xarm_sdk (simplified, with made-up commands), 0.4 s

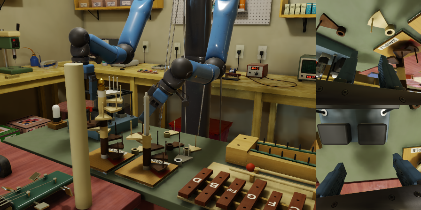R 610 -188 185, 0 0 -100, 0 100 0, 94. L 577 77 130, 20 -56 -80, 94 33 1, 42. Camera 1472 629 461, -84 -47 -26, -49 87 0
right.set_servo_cartesian([609.8, -187.7, 184.9, -180.0, 0.0, -180.0])
right.set_gripper_position(850)
left.set_servo_cartesian([576.8, 76.9, 129.8, 179.6, 36.5, 109.1])
left.set_gripper_position(380)

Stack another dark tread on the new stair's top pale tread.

right.set_servo_cartesian([609.9, -187.8, 184.9, -180.0, 0.0, -180.0])
left.set_servo_cartesian([555.0, 54.8, 118.5, 179.9, 36.5, 91.9])
